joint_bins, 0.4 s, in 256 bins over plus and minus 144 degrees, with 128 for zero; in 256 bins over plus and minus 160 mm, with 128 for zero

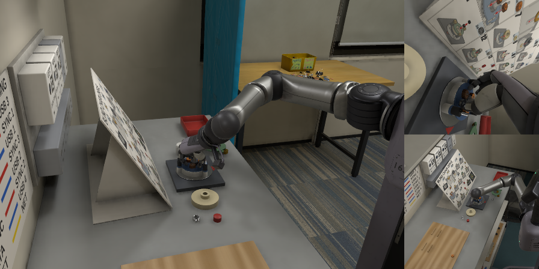R joints 74 83 100 112 -137 -98 66, 417 -435 50, -32 -30 -90, 68 -74 0, 15, tips 13 20 104, 13 59 105, 5 37 62, -8 34 56. Torso joints 662. Base. Camera 872 263 546, -51 -74 -43, -83 56 4

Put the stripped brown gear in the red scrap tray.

128 128 128 128 128 128 128 19 128 132 128 128 124 128 128 128 128 128 128 128 128 128 128 128
